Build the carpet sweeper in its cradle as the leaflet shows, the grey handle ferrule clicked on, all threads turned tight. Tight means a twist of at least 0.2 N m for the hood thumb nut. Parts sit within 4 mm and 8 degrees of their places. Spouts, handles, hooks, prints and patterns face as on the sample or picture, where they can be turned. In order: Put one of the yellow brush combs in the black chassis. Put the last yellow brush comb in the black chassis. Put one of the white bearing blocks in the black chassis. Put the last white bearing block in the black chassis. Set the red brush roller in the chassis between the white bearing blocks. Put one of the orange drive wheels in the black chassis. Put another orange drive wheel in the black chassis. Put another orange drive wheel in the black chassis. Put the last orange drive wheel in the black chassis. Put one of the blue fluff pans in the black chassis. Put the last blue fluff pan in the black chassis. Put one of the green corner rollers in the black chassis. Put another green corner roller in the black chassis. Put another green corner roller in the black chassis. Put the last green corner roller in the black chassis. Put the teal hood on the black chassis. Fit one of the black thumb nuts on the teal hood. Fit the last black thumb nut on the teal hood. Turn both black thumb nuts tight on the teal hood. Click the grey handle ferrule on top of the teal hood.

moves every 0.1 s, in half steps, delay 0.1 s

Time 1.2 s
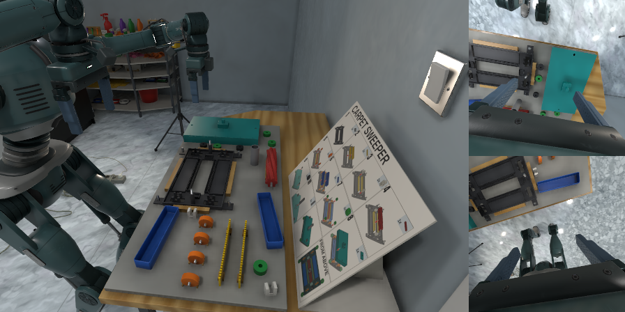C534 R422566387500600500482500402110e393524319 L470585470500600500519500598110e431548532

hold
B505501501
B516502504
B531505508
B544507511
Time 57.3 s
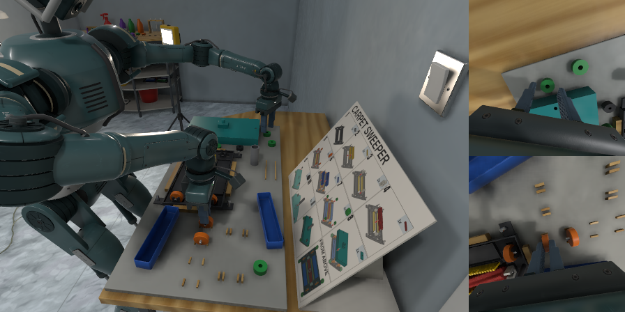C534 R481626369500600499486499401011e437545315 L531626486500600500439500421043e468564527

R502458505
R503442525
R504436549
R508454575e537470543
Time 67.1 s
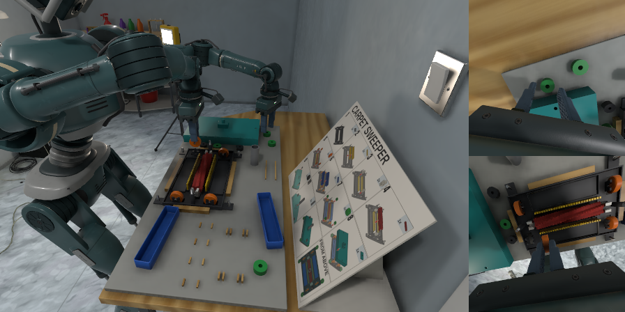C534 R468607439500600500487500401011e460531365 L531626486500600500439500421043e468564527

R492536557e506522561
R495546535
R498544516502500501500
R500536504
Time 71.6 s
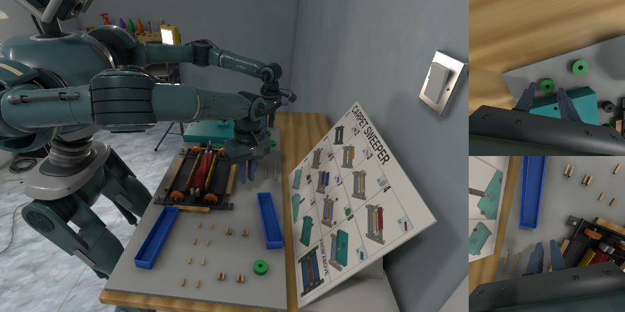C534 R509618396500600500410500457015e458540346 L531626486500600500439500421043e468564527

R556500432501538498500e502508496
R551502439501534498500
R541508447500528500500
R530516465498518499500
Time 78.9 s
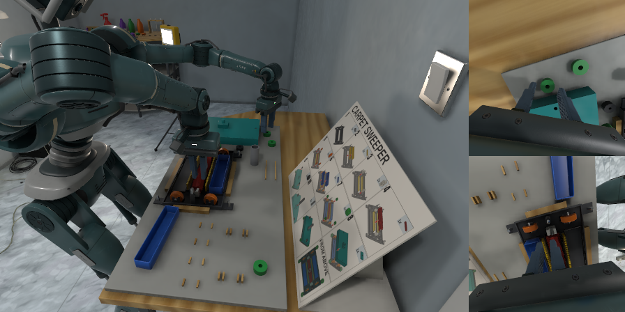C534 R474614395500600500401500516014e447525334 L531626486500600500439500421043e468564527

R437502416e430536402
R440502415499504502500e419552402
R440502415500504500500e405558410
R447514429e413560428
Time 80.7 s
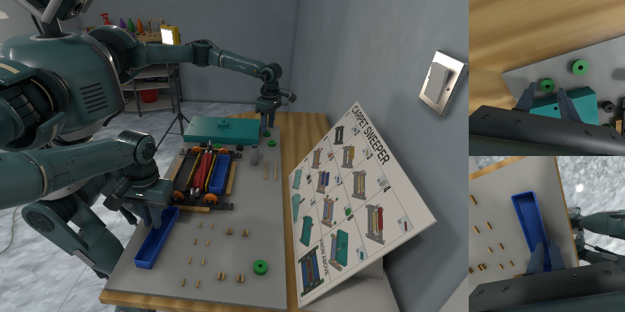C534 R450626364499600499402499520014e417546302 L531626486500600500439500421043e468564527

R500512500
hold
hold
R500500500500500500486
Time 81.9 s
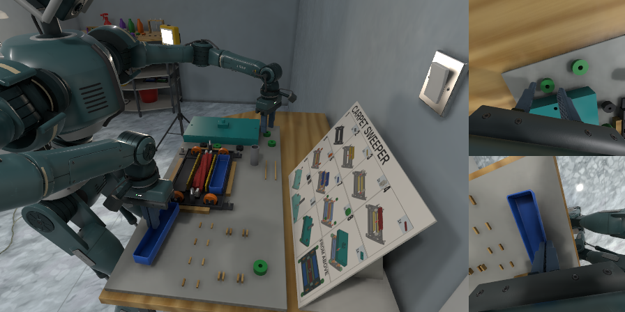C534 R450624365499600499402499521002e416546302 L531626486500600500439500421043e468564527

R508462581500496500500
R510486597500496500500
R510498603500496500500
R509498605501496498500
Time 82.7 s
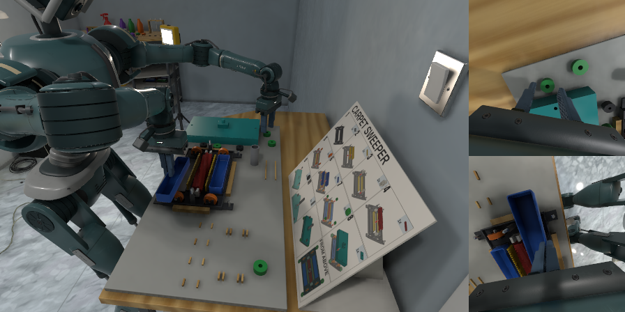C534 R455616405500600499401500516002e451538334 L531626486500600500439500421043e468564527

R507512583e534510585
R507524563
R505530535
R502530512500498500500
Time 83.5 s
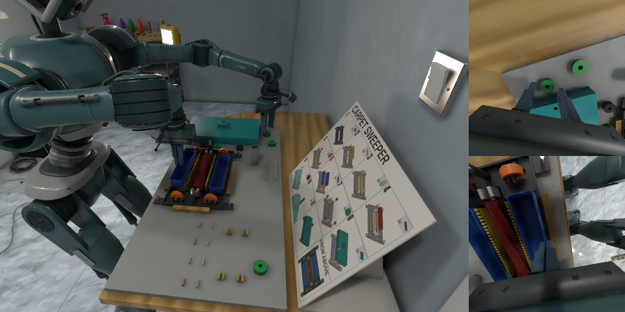C534 R457623425500600499401501512002e461543355 L531626486500600500439500421043e468564527

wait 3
R502506496
R502514494
R502516496
R503512499
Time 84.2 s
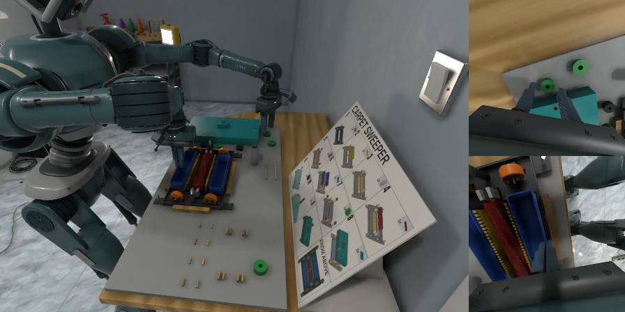C534 R457625424500600499401501512002e461544354 L531626486500600500439500421043e468564527

R500512500
R500512500502500501500
hold
hold
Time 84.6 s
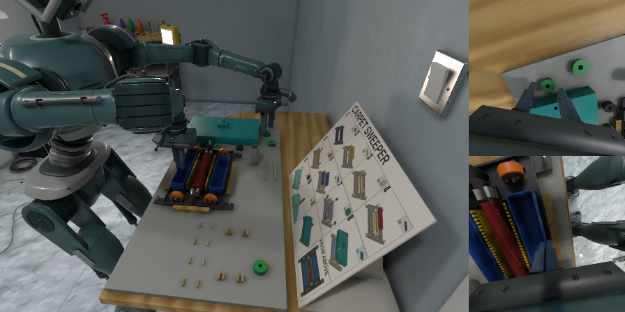C534 R457626424500600497401500512002e462545355 L531626486500600500439500421043e468564527

R500506500
hold
L500502500
L499512497
L500520496
L502524496
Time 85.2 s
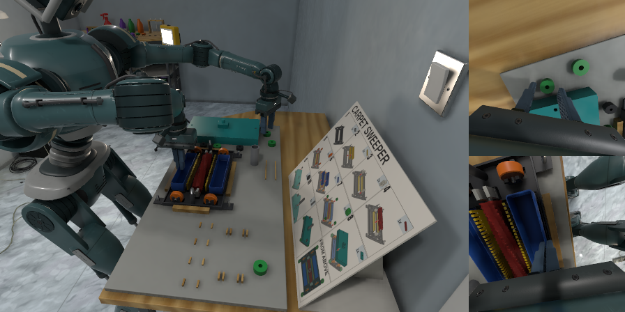C534 R457626424500600497401500512002e462545355 L530628485500600500439500421043e468565526

L501522498
L500514500
hold
hold
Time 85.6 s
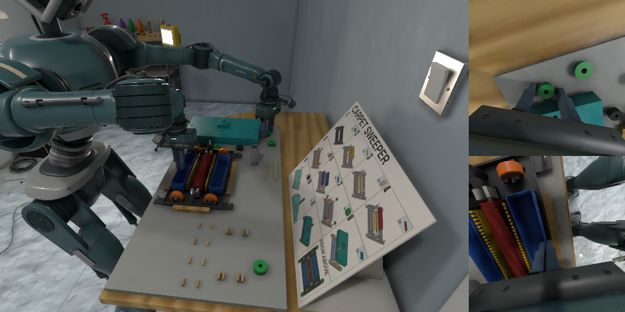C534 R457626424500600497401500512002e462545355 L531631485500600500439500421043e468567526

R500506500504500502512 L500500500500500500460
L500500500500500500460
L500500500500498500462
hold
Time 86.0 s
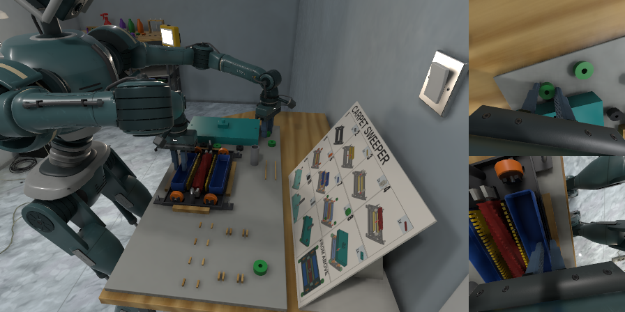C534 R457627424499600498401499512014e462546355 L531631485500600500439500421029e468567526

R500496500 L500496500
R500478500 L500480500
R499454497501500498528 L498462495500498500500
R500430485 L483452478500492500500
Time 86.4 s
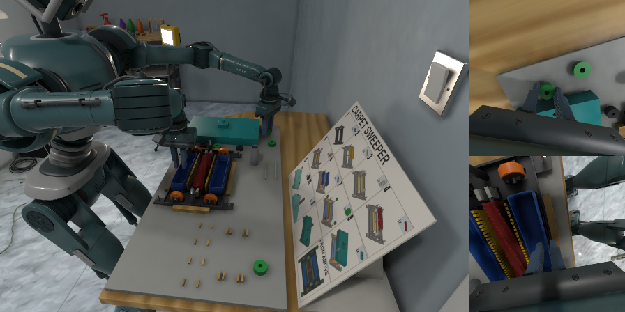C534 R457624424500600499401500512014e461545354 L531628485500600500440500420029e468566526

R505416467 L468450457500484500500
R505428439 L457468437500476500500
R508452417 L447488424500472500500
R509476409e452486411 L441500418499470502500e512498487
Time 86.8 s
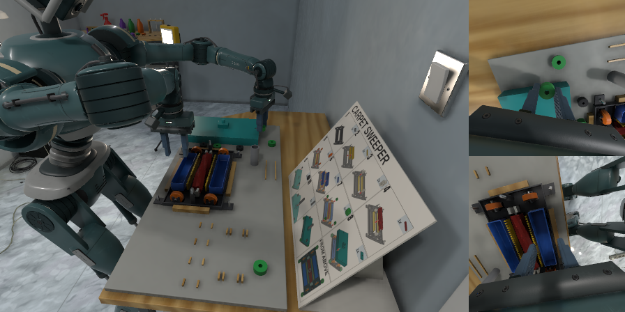C534 R458608414500600500401500512042e456536344 L523620474501600500452500412029e468563527

R507494414 L441500418499468502500
R507500436 L442500420500468500500
R504502458 L445502424500470500500
R502502479 L453502435499474502500
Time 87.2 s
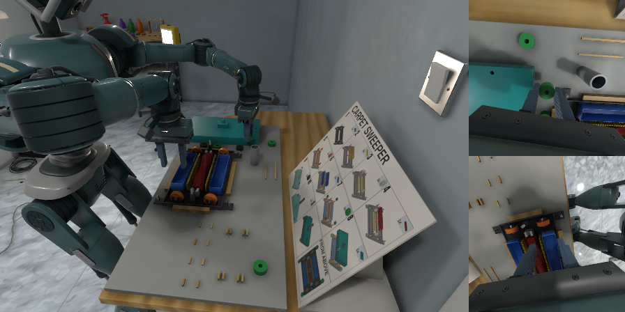C534 R459606398500600500401500512042e446535327 L509620457501600501474501404029e470563522

L463504448499478502500
L478512469500486500500
L490518487
L497514497
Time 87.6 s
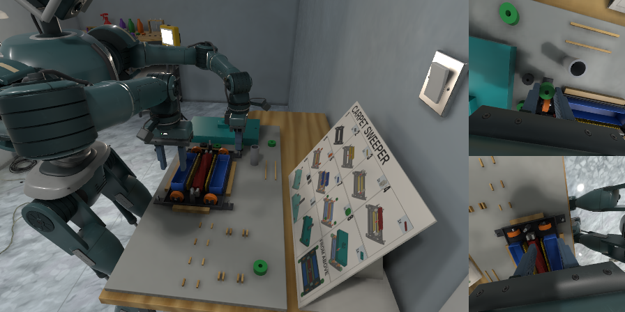C534 R459606396500600500401500512042e444536324 L502622448500600501487501401029e473564517

hold
hold
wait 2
L502510501
L502518501
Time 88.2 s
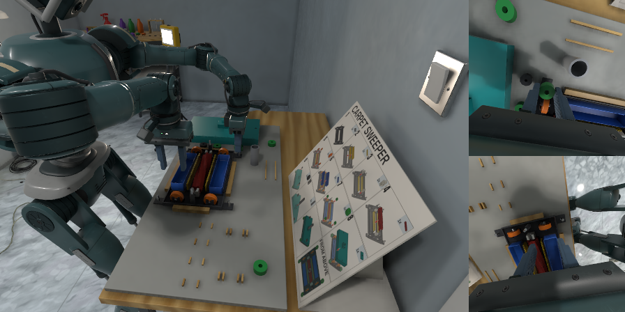C534 R459606396500600499401500512042e444536324 L502623447500600501487501401029e473565516

L500518500
L500514500498498499500
L500514500
L499514502
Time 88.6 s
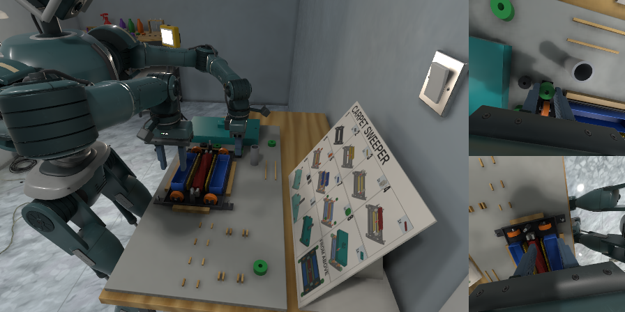C534 R459606396500600499401500512042e444536324 L502627447501600500488500401029e472567517

L500514500
L500512500
hold
L500504500
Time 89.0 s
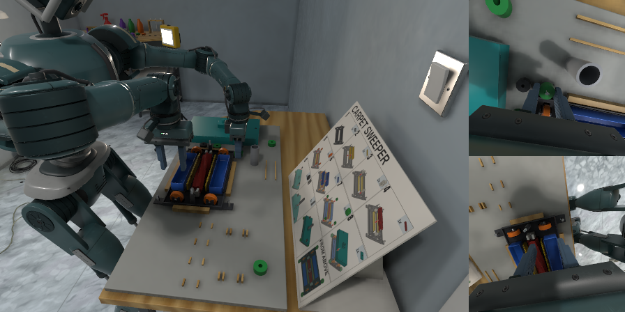C534 R459606396500600499401500512042e444536324 L502629447501600500488500401029e472568517

hold
hold
L500504500500500500511
hold
hold
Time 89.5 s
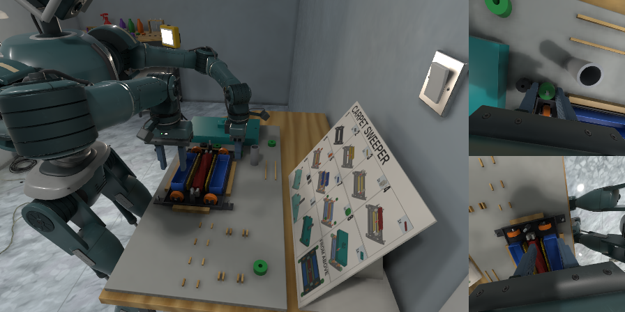C534 R459606396500600499401500512042e444536324 L502630448501600500488500401039e472568516

R500498500
R504498510 L500488500
R511500531 L500468500
R519500555 L503444503
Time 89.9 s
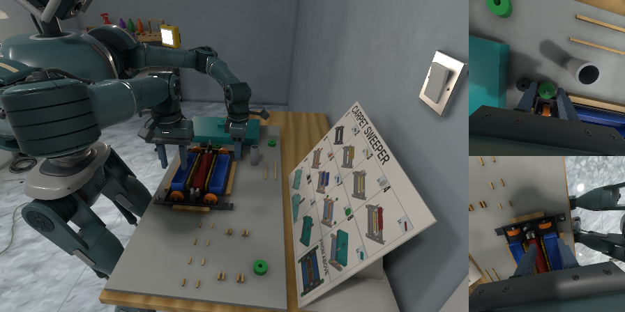C534 R460606398500600499401500512042e445535325 L502628447501600500488500401040e472568517

R529500579 L506420511499500502503
R533500593e548494593 L515414528
R535500599 L525426549
R535500599 L534448570
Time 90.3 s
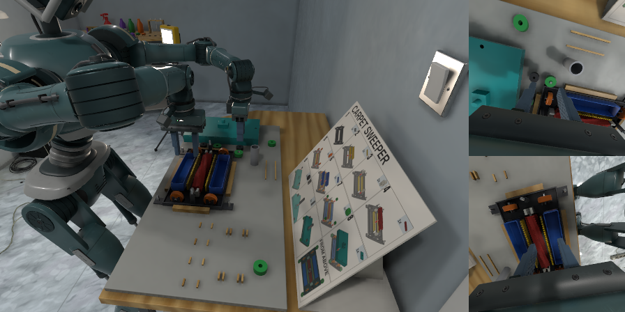C534 R466606416500600499401500512042e454535341 L504612452500600500488500401043e472561519

R535500599 L539472585
R535500599501500498500 L543490591
R535498599 L544498593e476492538
R536502597 L544500589503500499500e479492530
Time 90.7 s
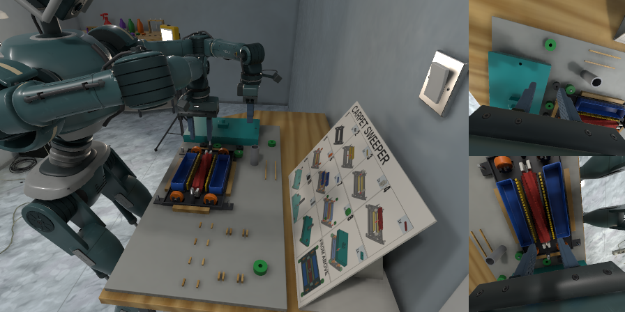C534 R474606438500600499401500512042e462537362 L514606470500600499488499401043e467558528

R534510592 L539500580e485496522
R530522579 L530500564e486496518
R524536564 L522500546
R519546544 L514500525
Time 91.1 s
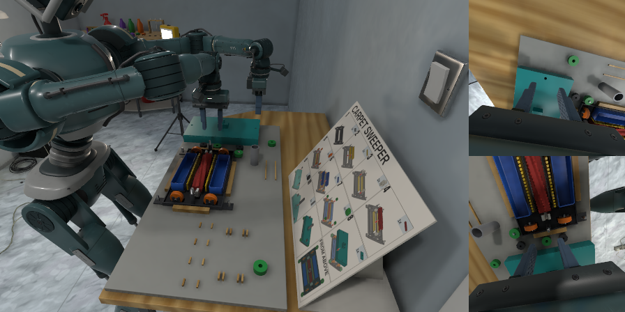C534 R481609457499600499401500512042e463541383 L522606486500600500488500401043e464557534

R513552527
R507550514 L499500502
R503546508
R501540503 L500500500
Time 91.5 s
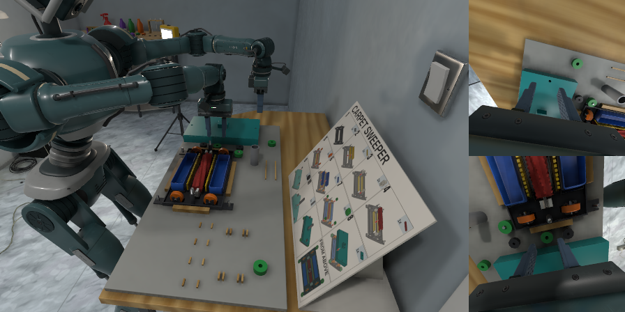C534 R484620462500600499401500512042e462549392 L523606489500600500488500401043e463556534

R500534500
R500524500
hold
hold
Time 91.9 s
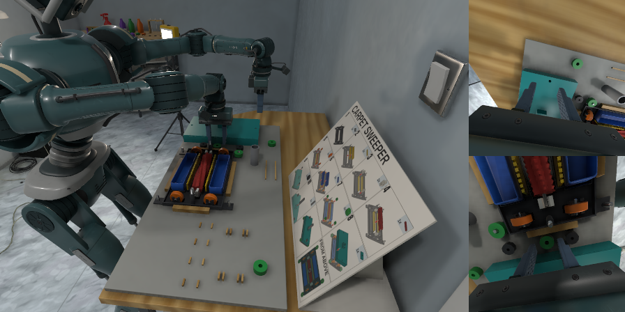C534 R483627463500600499401500512042e462553393 L523606488500600500488500401043e463556534

hold
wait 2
R501510498
R501520498500502500500
R500522500
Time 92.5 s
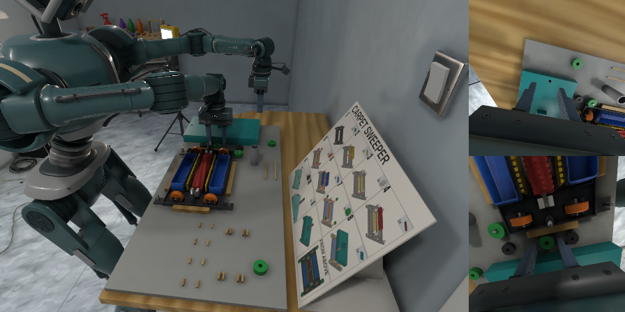C534 R484627463500600500401500512042e462554393 L523606488500600500488500401043e463556534

R498520499
hold
R500504500
hold
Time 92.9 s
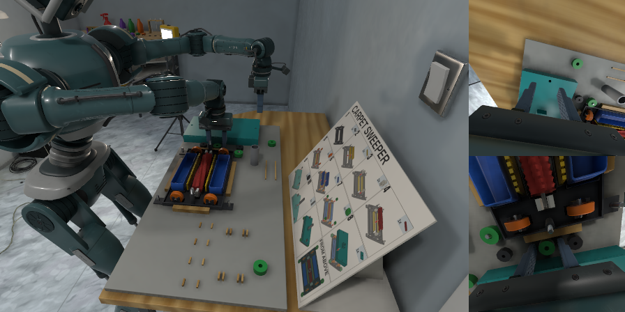C534 R483631462500600500401500513042e462556393 L523606488500600500488500401043e463556534

R500500500500500500460
R500500500500500500460
R500500500500500500460
hold
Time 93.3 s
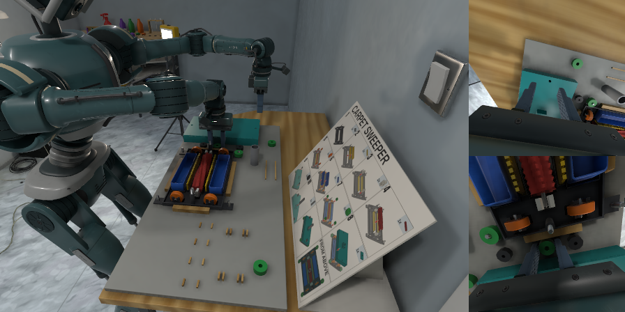C534 R483631462500600500401500513029e462556393 L523606488500600500488500401043e463556534

hold
hold
R500486500
R501464498500498500500
R497440492500494500500
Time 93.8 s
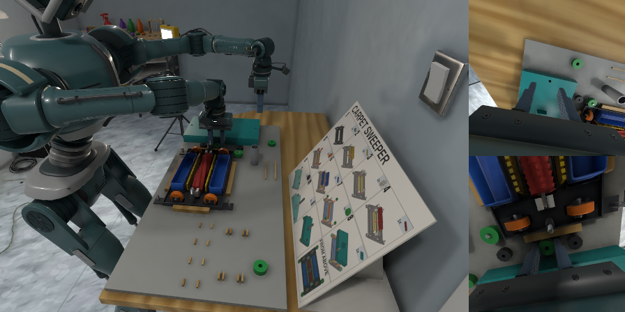C534 R483630462500600500401500513028e462555393 L523606488500600500488500401043e463556534

R490422481500488500500
R483426467500480500500
R476450453499470502500
R471476443499464502500
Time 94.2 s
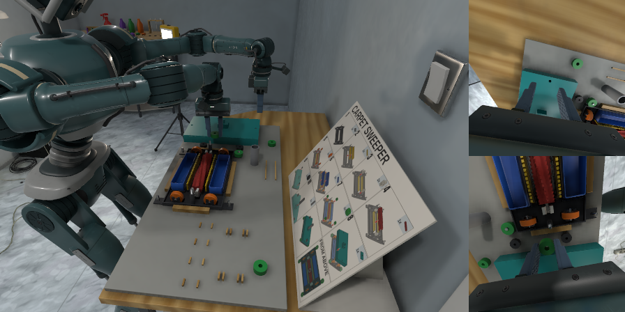C534 R481615458501600500400501504028e463546387 L523606488500600500488500401043e463556534

R470492440500462500500
R468498440500462500500
R468500440499462502500
R470500440499462502500e496488442
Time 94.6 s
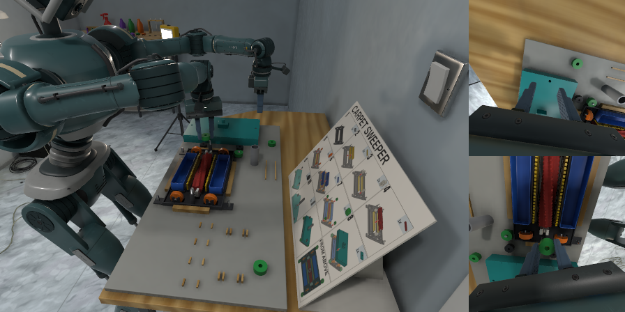C534 R475612445501600500403501475028e463542372 L523606488500600500488500401043e463556534

R470500440499462502500
R468502440499462502500
R468502440500464500500
R470500440498464499500
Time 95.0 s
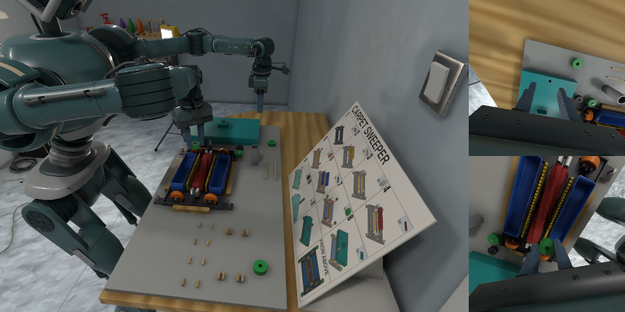C534 R468612432500600500415500448028e462541359 L523606488500600500488500401043e463556534

R470500440497462501500 L500500500
R470500440499462502500
R470500440500462500500
R468500440500462500500
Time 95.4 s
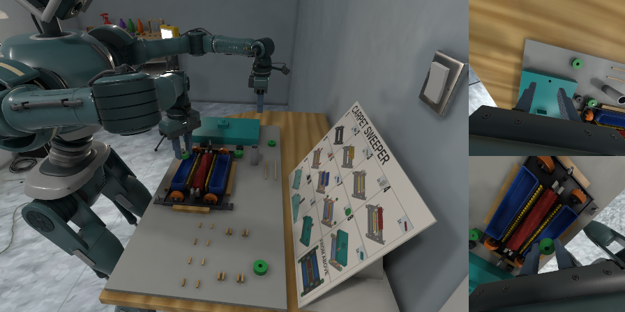C534 R461612419500600500433500426028e458540346 L523606488500600500488500401043e463556534

R468500440500462500500
R470500440500462500500
R470500442497462501500
R471504443497464501500e464500446
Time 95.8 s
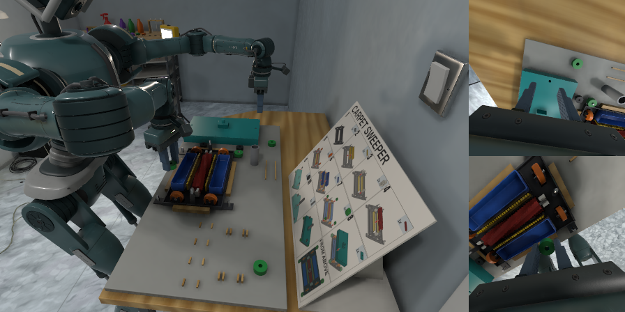C534 R454612406500600500458500409028e451541332 L523606488500600500488500401043e463556534

R472508446500466500500e459500451
R478520454500472500500
R482538469500480500500
R490546483499488502500
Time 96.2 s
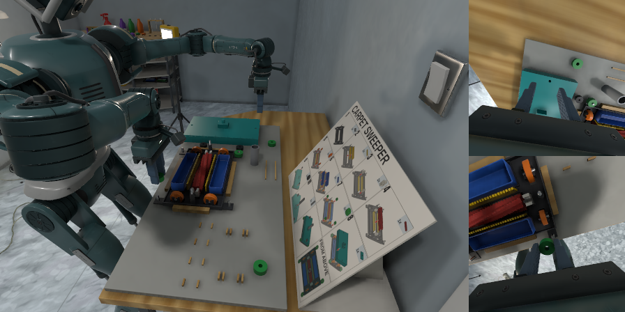C534 R448615394500600500482500402028e443542321 L523606488500600500488500401043e463556534

R497540492
R501526498
R500512500
hold
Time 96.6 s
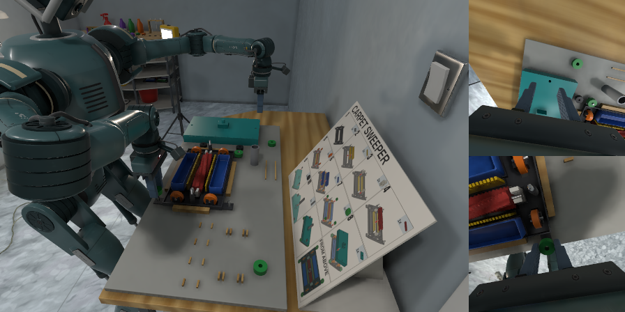C534 R447623391499600499488499401028e442547319 L523606488500600500488500401043e463556534

hold
hold
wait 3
R499508502
R498516504501500498500
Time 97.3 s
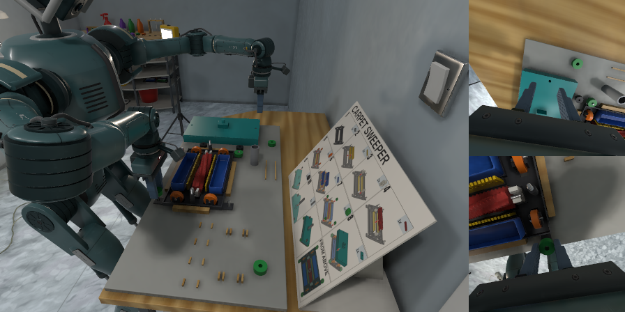C534 R447624391500600499487499401028e442547319 L523606488500600500488500401043e463556534

R499516502
R500512500
R500512500
R500514500
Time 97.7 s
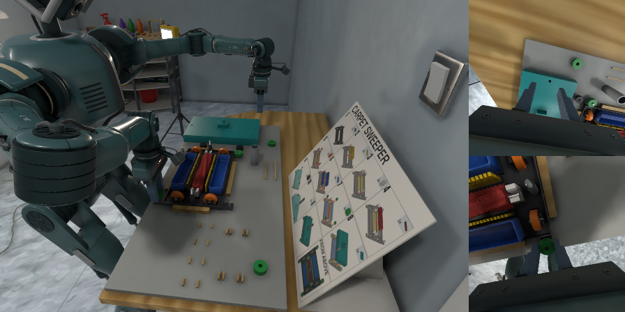C534 R446627392500600500487500401028e443549320 L523606488500600500488500401043e463556534

R500514500
R500512500
hold
hold
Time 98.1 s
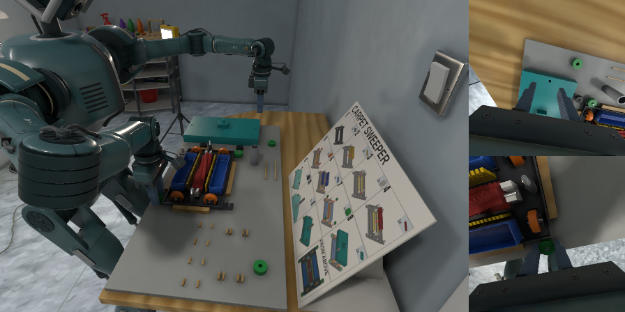C534 R446630392500600500487500401028e443551320 L523606488500600500488500401043e463556534

hold
R500500500500500500514
hold
hold
hold
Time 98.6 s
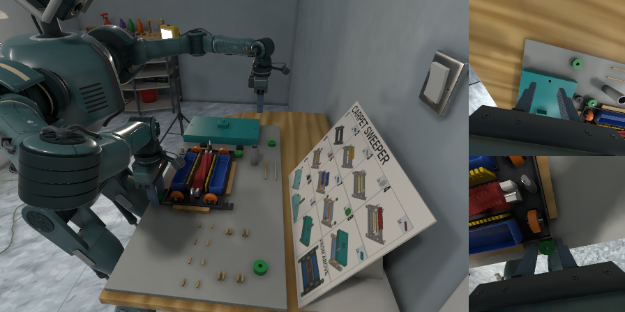C534 R446630392500600500487500401042e443551320 L523606488500600500488500401043e463556534

R500488500 L505500489
R503468499 L514500471
R516458487500504500500 L527504450
R538458470500508500500 L536510433
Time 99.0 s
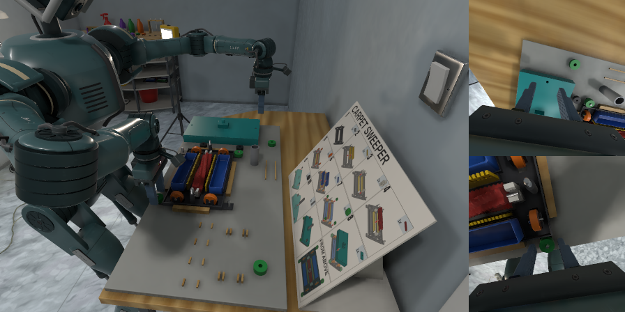C534 R447626392500600500487500401042e443550320 L524606486500600500488500401043e465556532

R559468455500512500500e462476467 L535522430
R573486443500516500500e463488470 L529536440
R581498438500518500500e466500471 L522546457
R585500435500520500500e477506482 L513552473
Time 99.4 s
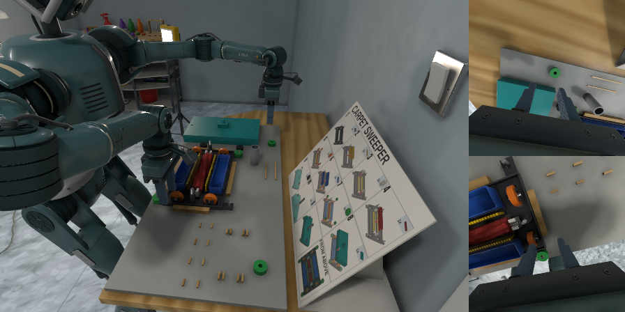C534 R458620382500600500478500402042e435545313 L531611471500600501488501401043e472558518

R582500436498520499500e486506488 L508550486
R582502436498518499500e493500495 L505546493
R582502436500518500500 L501540498
R584500437501518498500 L499534497
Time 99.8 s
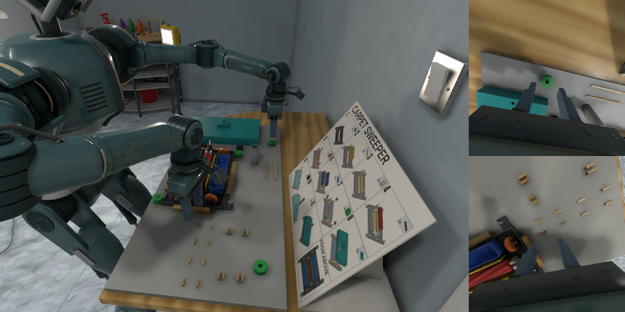C534 R476620368500600500464500407042e431546310 L533621467500600500488500401043e474563513

R582500436499518497500 L500522500
R582500436498518499500 L500510500
R582500436500520500500
R582500436500520500500
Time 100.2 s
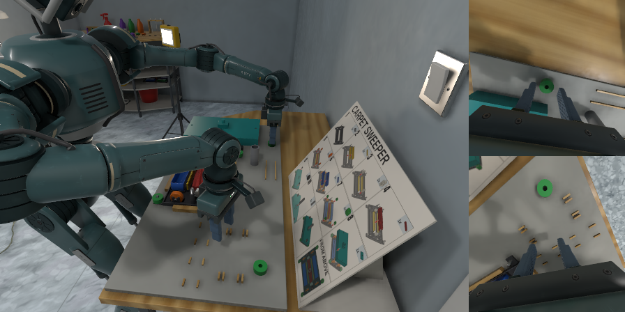C534 R494620353500600501452501412042e434548312 L533627467500600500488500401043e474566513

R573508441498516499500
R559520455499512497500
R537528472499508497500
R518532488
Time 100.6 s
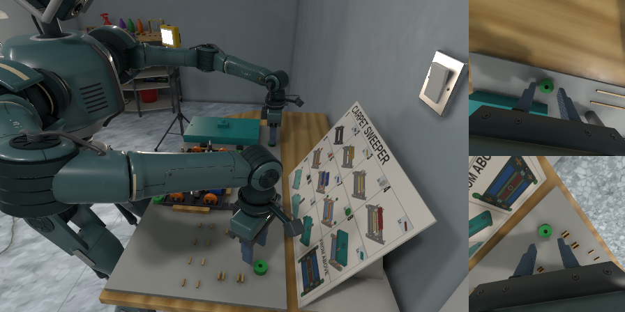C534 R510621341500600501441501419042e440551317 L533627467500600500488500401043e474566513

R506526496
R500512500500502500500
hold
hold
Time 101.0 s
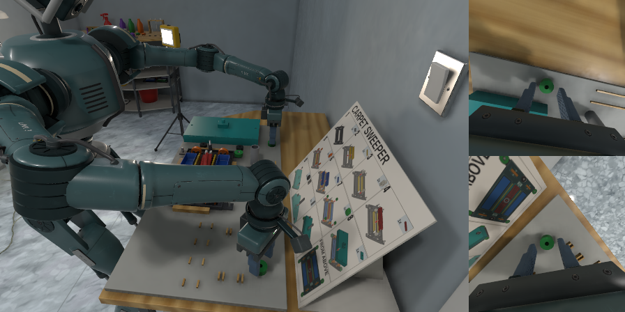C534 R512626339500600501439501420042e442554318 L533627467500600500488500401043e474566513

hold
hold
R498478504500500500472
R494456510500502500500e495474496
R478450532500512500500e491462494
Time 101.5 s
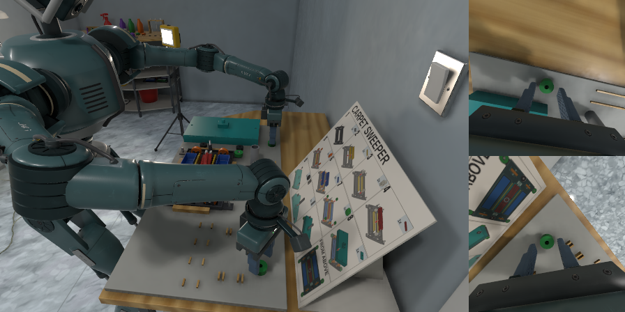C534 R512625339500600501439501421037e441553318 L533627467500600500488500401043e474566513

R462456556498520499500e487468490
R450472575497526501500e490478494
R443490587499530502500
R440500590499532502500
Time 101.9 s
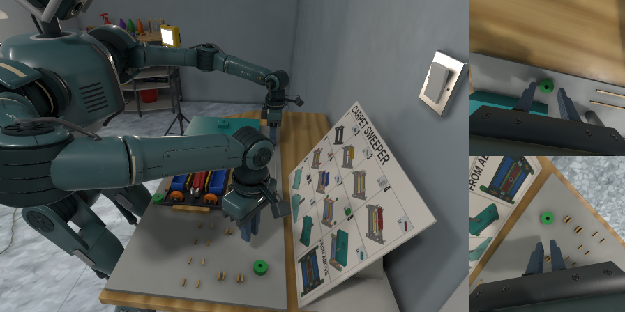C534 R505615351501600500429500430014e439546317 L533626467500600500488500401043e474565513

R440500590500532500500
R440500590500532500500
R442500591500532500500
R442500591500532500500e525484529
